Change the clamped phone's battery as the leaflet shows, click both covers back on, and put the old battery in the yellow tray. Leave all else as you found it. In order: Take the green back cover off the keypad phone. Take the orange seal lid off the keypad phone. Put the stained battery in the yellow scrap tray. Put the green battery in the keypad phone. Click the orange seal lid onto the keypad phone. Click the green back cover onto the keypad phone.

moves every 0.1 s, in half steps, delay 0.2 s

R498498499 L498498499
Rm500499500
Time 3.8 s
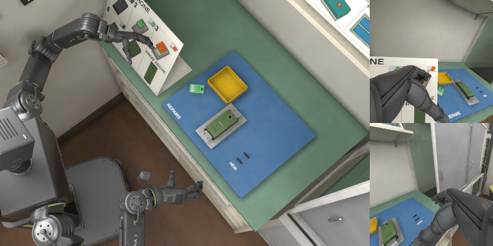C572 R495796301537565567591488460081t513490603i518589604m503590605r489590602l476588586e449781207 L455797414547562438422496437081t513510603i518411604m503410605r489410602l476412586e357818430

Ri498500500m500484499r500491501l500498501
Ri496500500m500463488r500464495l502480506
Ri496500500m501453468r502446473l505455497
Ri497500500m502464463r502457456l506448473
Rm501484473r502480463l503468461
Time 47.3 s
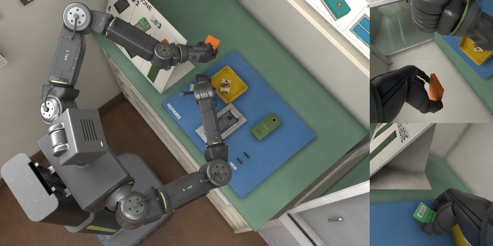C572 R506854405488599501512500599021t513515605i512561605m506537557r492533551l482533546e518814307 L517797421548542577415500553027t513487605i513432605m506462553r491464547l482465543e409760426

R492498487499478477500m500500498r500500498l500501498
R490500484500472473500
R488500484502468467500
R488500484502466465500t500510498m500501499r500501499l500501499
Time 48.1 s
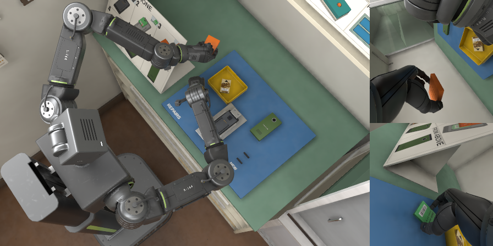C572 R504854402516599503484500599021t513515604i512561606m506537553r492534548l482535543e520810305 L516797421548542577415500553027t513487605i513432605m506462553r491464547l482465543e409760426

R488502479510466468500t499506500i501493499m500500501r499502500l500499500
R489502480512464468500t500507499i501492499r500501501l500499501 Lt500481496i502520496
R490502478514464469500t500508499i501491499
R490502478516464469500t501509498i501489498
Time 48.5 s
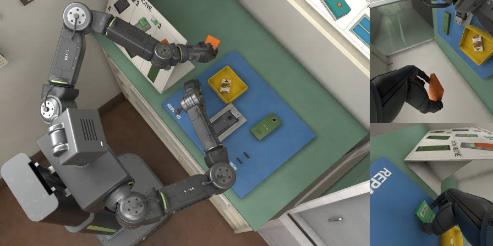C572 R503854399533593513465500594022t512515605i513561605m506538553r491535547l482535543e522810302 L517797421548542577415500553027t513487605i513432605m506462553r491464547l482465543e409760426

R490504478516466469500r500500499l501500499
R491502481517470474500m500500499
R494502486513476479500t501510499r500501499
R495502488510482487500t501509499i502491498
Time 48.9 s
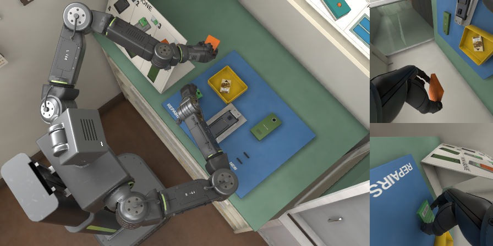C572 R502854396545585528447500585022t512515604i512561606m506538554r492536548l482535543e524810297 L517797420548542577415500553028t511487604i513433605m506462553r491464547l482465543e409760426

R496500492507490492500t500504499i501495499r499500500
R497498495t500500499i499500500m500500501r500499500 Lt503480496
R499496497501498498500t500499500i499501500
Rt500499500i500502500
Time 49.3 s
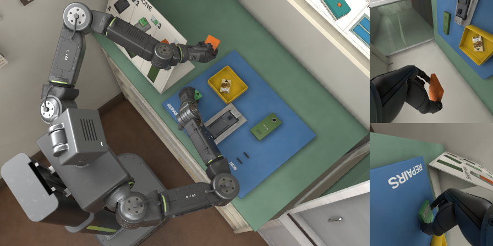C572 R502854395549579538439500579022t512514604i513561605m506538553r491536547l482535543e524811293 L517797420548542577415500553028t511487604i513433605m506462553r491464547l482465543e409760426

Rt500498500i500502500
Rt500497500i500503500
Rt500493500i500509500m500499503r500499502l500499501
Rt500495501m500500505r500499505l500499504
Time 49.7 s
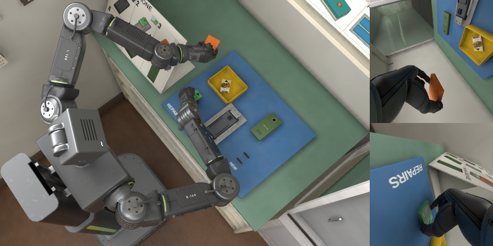C572 R502854395549579538438500579026t512512604i512563605m506538554r492535547l482535543e525811293 L517797420548542577415500553028t512488605i513433605m506462553r491464547l482465543e409760426

Ri501505500m500500505
Rm500500505
R499492497t500501500r500500502e503488503
R499482497m500500503l500500501
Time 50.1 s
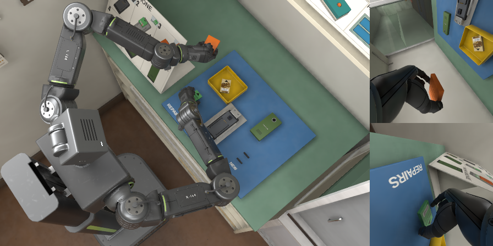C572 R502854395549579538438500579035t512507605i512571606m506537559r492534552l482533546e525811293 L517797420548542577415500553028t512488605i513433605m506462553r491464547l482465543e409760426

R501464498501504503500r500500502l500500501
R501450498501508509500l500500501
R501446498503516518500t500493500i500507500r500500502l500500501
R503456499504522526500t500490500i500510500l500500501
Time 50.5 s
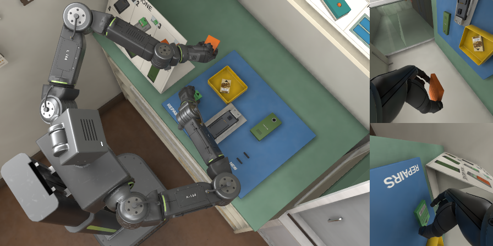C572 R502851395549579538439500579034t512508605i513571606m506537562r492534554l482534548e525808293 L517797421548542577415500553028t512488605i513433605m506462553r491464547l482465543e409760426

R503470499504528533500l500500501
R504480499506530535500
R503486497506532535500l501499502
R505490497506532535500
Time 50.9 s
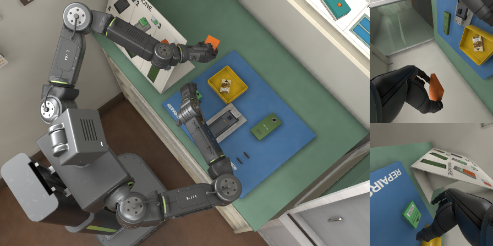C572 R502844395541585534450490586048t512498605i513581606m506537562r492534555l482533549e526807292 L517797420548542577415500553028t512488605i513433605m506462553r491464547l482465543e409760426

R504492495506532535500
R505492497506532535500
R506494495506532535500
R505494497505534537500
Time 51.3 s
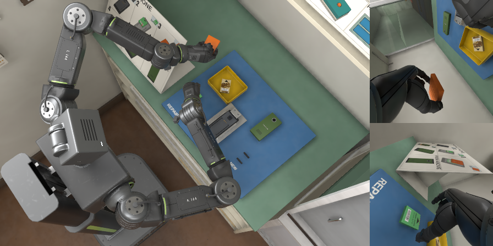C572 R502843394529591530470479593049t512498605i513581606m506537562r492534555l482532550e525811291 L517797420548542577415500553028t512488605i513433605m506462553r491464547l482465543e409760426

R506496495503534537500
R503498497503532537500
R503498497506532535500
R504498495506532535500
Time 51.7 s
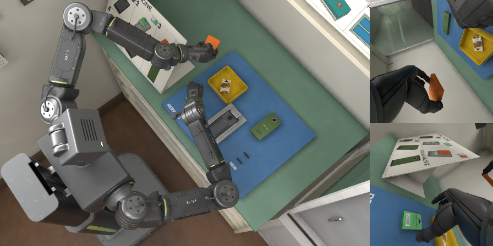C572 R503842394515595528493473596049t512498605i513581606m506537562r492534555l482532550e524815289 L517797420548542577415500553028t512488605i513433605m506462553r491464547l482465543e409760426

R506498495506532535500
R506500495506532535500
R504500495506532535500e492520493
R504500495506532535500 Lt503480496
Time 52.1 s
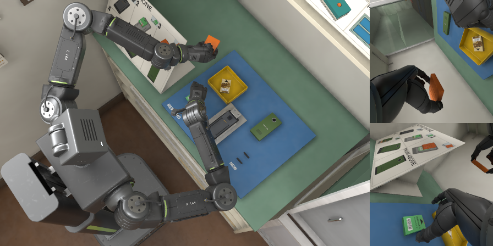C572 R503842394500596530516471594049t512498605i513581606m506537562r492534555l482532550e522819288 L517797420548542577415500553028t512488605i513433605m506462553r491464547l482465543e409760426

R504500495506532535500
R506502495506532535500
R504504495504532535500
R506504495504534535500
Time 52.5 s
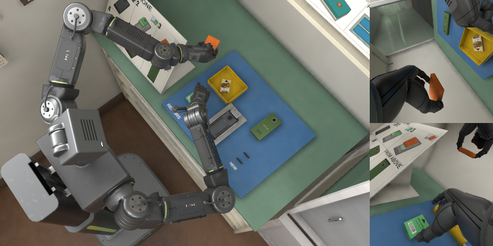C572 R504842393486593534538474589049t512498605i513581606m506537562r492534555l482532550e521823286 L517797420548542577415500553028t514488605i513433605m506462553r491464547l482465543e409760426

R504504495504534535500
R504506493506534535500
R504506493506532535500
R504510493506532535500
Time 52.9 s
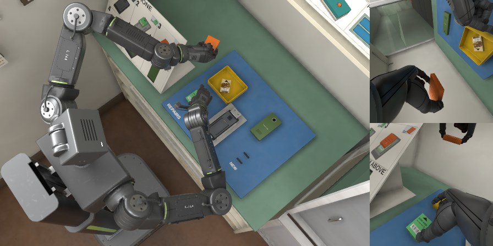C572 R504843393475588539559482579049t512498605i513581606m506537562r492534555l482532550e519827285 L517797420548542577415500553028t514488605i513433605m506462553r491464547l482465543e409760426

R504512493506530535500
R504516493504530533500
R505520491504524526500
R505524491503516518500
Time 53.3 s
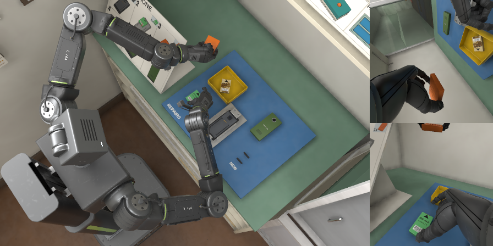C572 R505844392465581547574493567049t512498605i513581606m506537562r492534555l482532550e516832284 L517797420548542577415500553028t514488605i513433605m506462553r491464547l482465543e409760426

R504522493501508509500
R504514495
hold
hold
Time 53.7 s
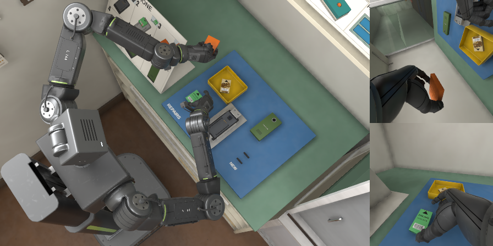C572 R506848391462577552580500560049t512498605i513581606m506537562r492534555l482532550e513836282 L517797420548542577415500553028t514488605i513433605m506462553r491464547l482465543e409760426

Lt500480496i501519497
hold
hold
hold
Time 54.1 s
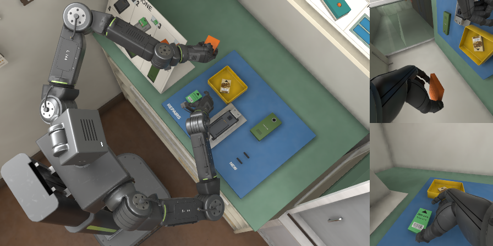C572 R506848391462577552580500559049t512498605i513581606m506537562r492534555l482532550e513836281 L517797420548542577415500553028t514488605i513433605m506462553r491464547l482465543e409760426

hold
R499498502
hold
hold
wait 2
